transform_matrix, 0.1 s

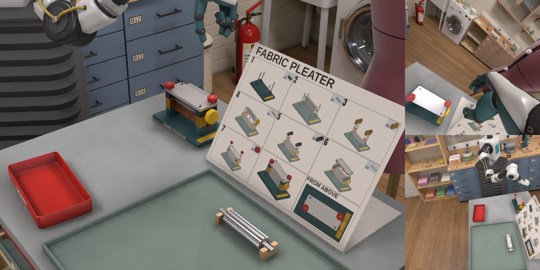R 531 -431 283, 0 0 -100, 83 56 0, 45, tips 15 18 124, 24 78 126, 6 78 125, -10 40 66, -21 39 59. Base. Camera 429 -1702 786, 5 85 -52, 100 -6 0
matrix: -0.565 0.825 -0.002 0.531 0.825 0.565 0.000 -0.431 0.001 -0.002 -1.000 0.283; gripper: 0.045; thumb: 0.015 0.018 0.124; index: 0.024 0.078 0.126; middle: 0.006 0.078 0.125; ring: -0.010 0.040 0.066; little: -0.021 0.039 0.059
base: 0.000 0.000 0.000

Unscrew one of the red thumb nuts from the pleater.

matrix: -0.569 0.823 -0.001 0.530 0.823 0.569 0.000 -0.431 0.000 -0.001 -1.000 0.236; gripper: 0.050; thumb: 0.015 0.014 0.124; index: 0.024 0.079 0.126; middle: 0.006 0.080 0.125; ring: -0.010 0.040 0.067; little: -0.021 0.039 0.060
